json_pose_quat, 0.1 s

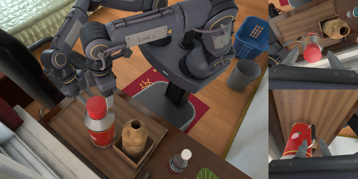R 585 -11 187, -23 37 -90, -86 -52 0, 34. L 566 108 357, 0 0 -100, 18 98 0, 83. Base. Camera 724 427 889, -38 -42 -82, -78 62 5
{"right": {"position": [0.585, -0.011, 0.187], "rotation": [0.110, -0.849, 0.478, 0.195], "gripper": 0.034}, "left": {"position": [0.566, 0.108, 0.357], "rotation": [0.001, -0.089, -0.996, 0.001], "gripper": 0.083}, "base": [0.000, 0.000, 0.000]}

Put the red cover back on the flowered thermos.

{"right": {"position": [0.595, -0.028, 0.232], "rotation": [0.110, -0.849, 0.478, 0.196], "gripper": 0.074}, "left": {"position": [0.522, 0.117, 0.377], "rotation": [0.002, -0.089, -0.996, 0.001], "gripper": 0.110}}
